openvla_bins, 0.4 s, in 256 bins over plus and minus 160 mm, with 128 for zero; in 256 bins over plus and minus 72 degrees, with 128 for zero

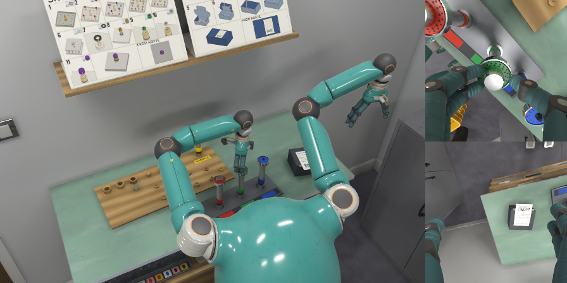R 576 -86 1541, 1 74 67, -96 18 -19, 126, tips 0 -75 146, 12 74 147, -12 74 147. L 116 95 1659, 2 74 67, 28 -64 71, 31, tips 0 25 145, 12 -23 147, -12 -23 146. Base. Camera 1376, -1 -74 -67

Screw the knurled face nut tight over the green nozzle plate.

128 128 128 128 128 128 255 128 128 128 128 128 128 128 128 128 127 128 128 127 68 75 62 128 128 128 128 128 128 128 128 128 128 128 128
